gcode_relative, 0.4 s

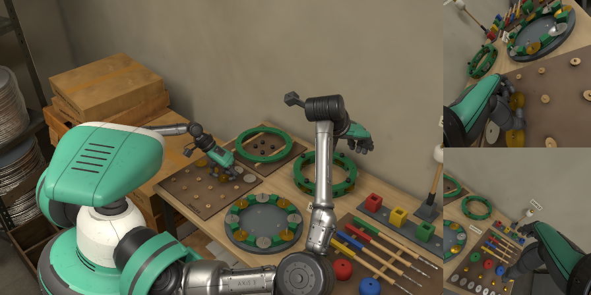R 535 -307 417, 0 0 -100, 100 0 0, 96, tips 15 -12 123, 21 106 124, 4 106 125, -13 107 122, -28 104 102. L 594 197 11, 1 0 -100, -41 91 0, 23, tips 16 -20 106, 16 -74 107, 6 -44 69, -9 -41 62, -21 -40 56. Base. Camera -223 -769 1107, 52 61 -60, 73 -68 -6

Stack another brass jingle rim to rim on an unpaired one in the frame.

T2 G91 G1 X0.2 Y0.1 Z5.9 A0.0 B0.0 C0.0 S19.9
T2 M100 (little) -0.2 -1.1 -0.5
